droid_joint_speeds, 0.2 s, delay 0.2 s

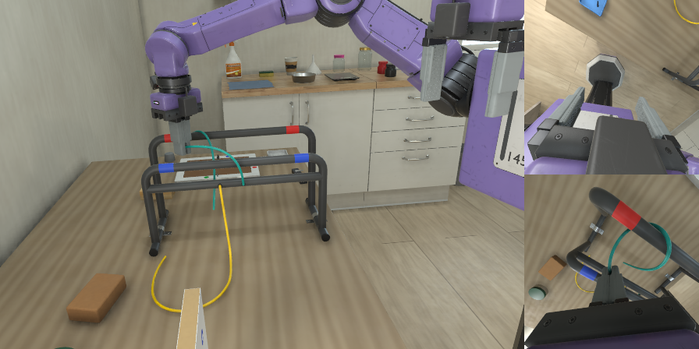R joints 138 29 -3 62 135 86 23, 575 -487 220, 0 0 -100, -90 -44 0, 4. L joints 132 14 95 102 95 117 -127, 290 -43 370, 0 0 -100, 0 -100 0, 94. Torso joints 718. Base. Camera 721 328 487, -34 -86 -38, -92 39 -4

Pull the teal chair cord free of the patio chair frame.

[0.22, -0.10, 0.14, 0.48, 0.02, -0.20, -0.26, 1.00, 0.00, -0.01, 0.00, 0.00, 0.00, -0.01, 0.01, 0.00, 0.002, 0.000, 0.000, 0.00]
